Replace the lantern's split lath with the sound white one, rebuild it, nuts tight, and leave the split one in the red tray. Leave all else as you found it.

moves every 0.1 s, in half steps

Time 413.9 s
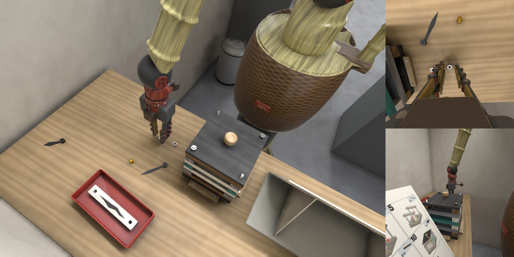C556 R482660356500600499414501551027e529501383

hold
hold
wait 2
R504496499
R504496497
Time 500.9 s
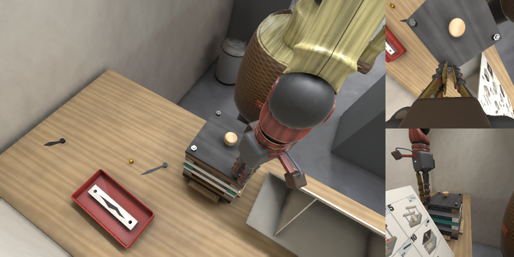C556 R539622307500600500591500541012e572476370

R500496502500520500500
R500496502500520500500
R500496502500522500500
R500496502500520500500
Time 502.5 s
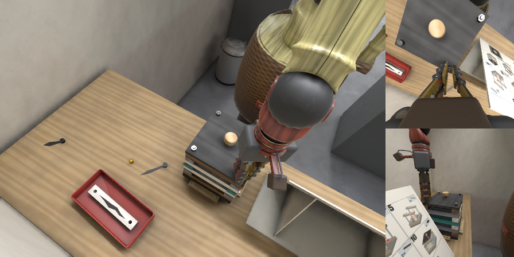C556 R539622307500600500600500499011e572476370

R499496504500528502500
R499496504500522502500
R501496504500514500500
hold
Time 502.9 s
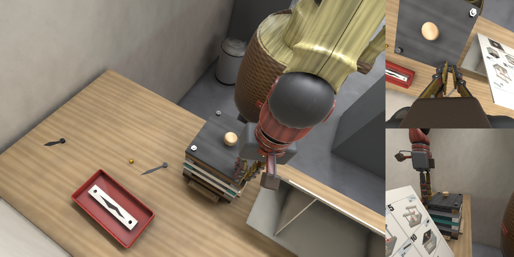C556 R539622307500600500599500486012e573476370

hold
R501496504500500500510
R499496504500500500508
hold
hold
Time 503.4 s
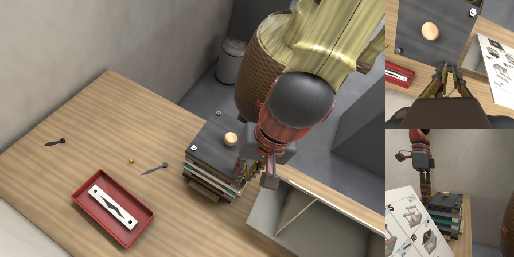C556 R539622306500600499599500486015e572476371

hold
R501498504
hold
hold
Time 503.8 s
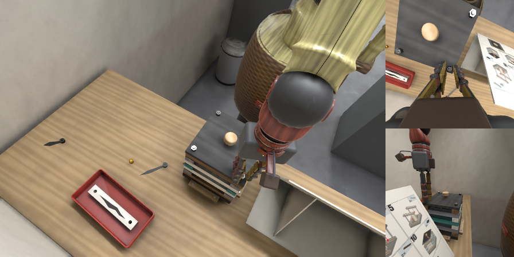C556 R539622307500600500599500486020e572476370

hold
hold
R499496504500450500500
R499496504500400500500
R500496502500376500500
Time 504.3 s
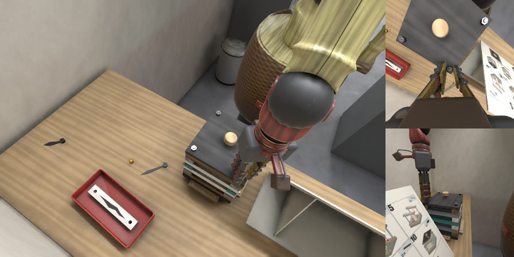C556 R539622307500600500598500520020e572476370

R500496502500382500480
R500496502500408500500
R499498504500440500500
R499498504500470500500
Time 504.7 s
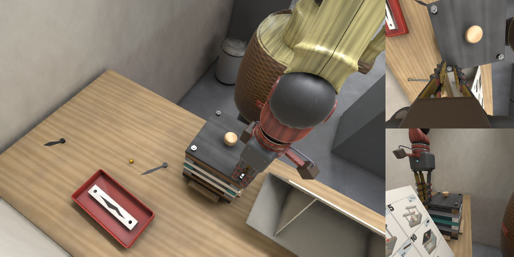C556 R539622307500600500565500576020e573476370

hold
hold
R500496502
hold
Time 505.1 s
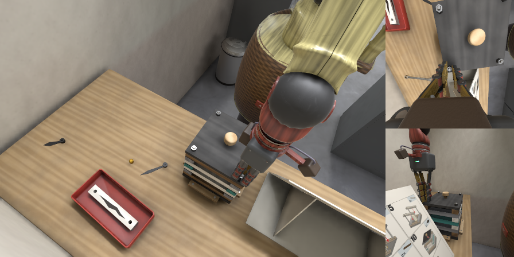C556 R539622307500600500561500579012e573476370

hold
R500496502500510500500
R500496502500520500500
R500496502500522500500
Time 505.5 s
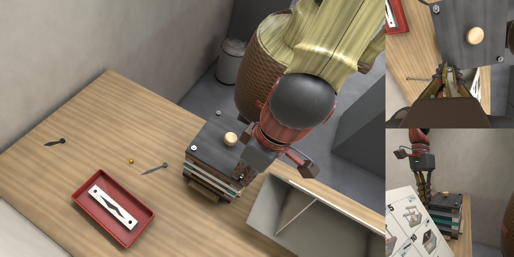C556 R539622307500600500566500575012e573476370

R500496502498520500500
R498496502498518500500
R498496502498514498500
R498496502500508498500
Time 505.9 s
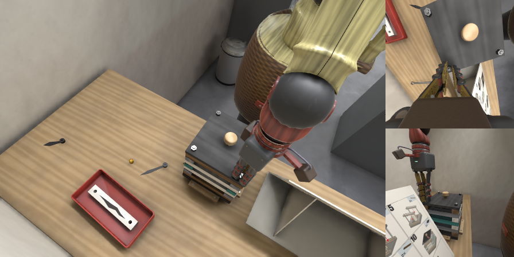C556 R539622307500600500575500566012e572476370

R498496502500504500500
hold
hold
R500496502498500500515
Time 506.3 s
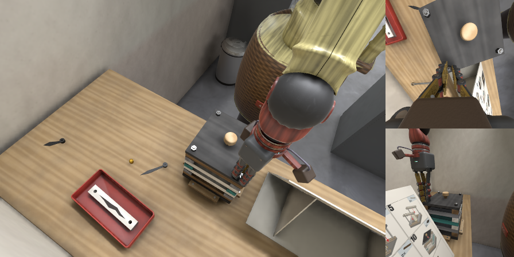C556 R539622307500600500576500565012e572476370

hold
hold
hold
hold
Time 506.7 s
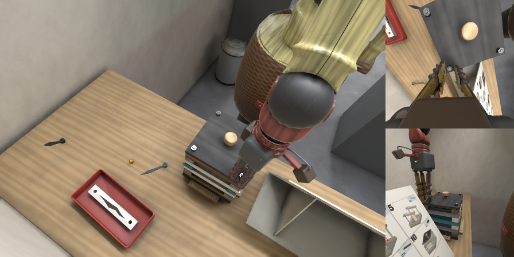C556 R539622306500600500576500565027e572476370

hold
hold
hold
R499482504
R499466504
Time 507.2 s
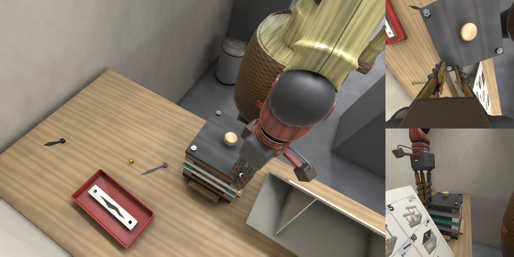C556 R539620307500600499576500565027e573476371

R498454502
R501452504500496500540
R501444504502484500540
R501434506502466500540
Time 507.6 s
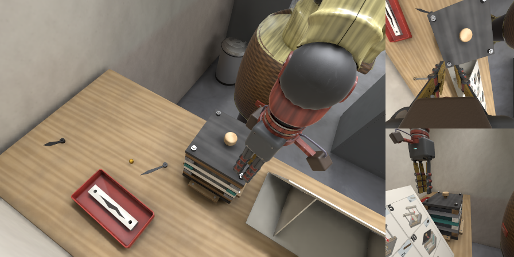C556 R539610307500600500571500570027e575471376

R501418508500446500540
R507406515500432500540
R513404528500426500540
R521416541502428500540
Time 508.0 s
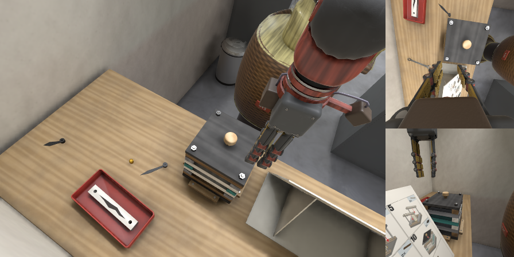C556 R541592311499600499530501595046e581464386

R525446551502438498540
R525474551502452498540
R519502539502470500540
R512514524502486500540
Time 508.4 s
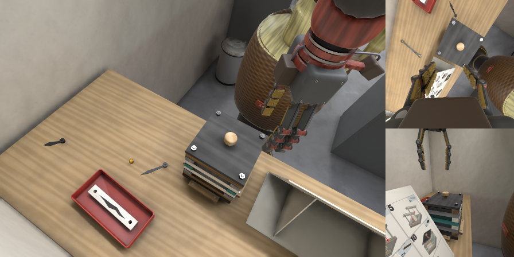C556 R545588319499600499501501600082e586460396

R506512511502494500540
R501502504500498500540
R501498504500500500537
R501496506
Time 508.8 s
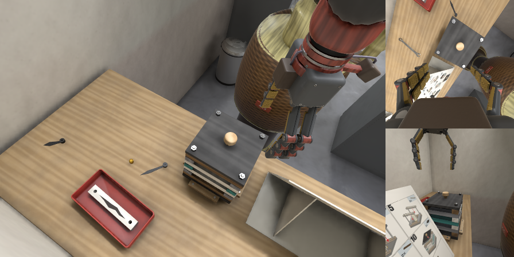C556 R546589320500600500499500600117e586460396

hold
hold
hold
hold
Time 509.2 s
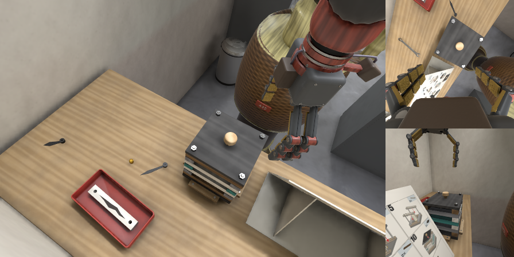C556 R546589320500600500499500600132e586460396

hold
hold
hold
hold
